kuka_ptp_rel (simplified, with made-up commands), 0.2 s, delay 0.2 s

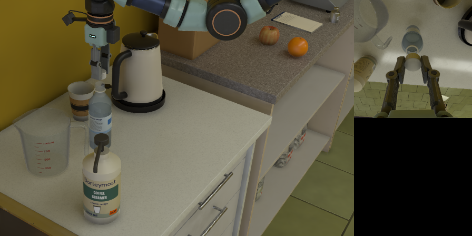R joints -29 47 60 0 -107 -160, 511 283 236, -1 0 -100, 15 -99 -1, 28. Torso joints 537. Base. Camera -276 1264 925, 41 -73 -55, -85 -53 7

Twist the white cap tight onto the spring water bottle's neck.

PTP_REL {A1 -0.09, A2 -0.44, A3 -1.00, A4 -0.01, A5 1.44, A6 0.08}
GRIP(0.0)
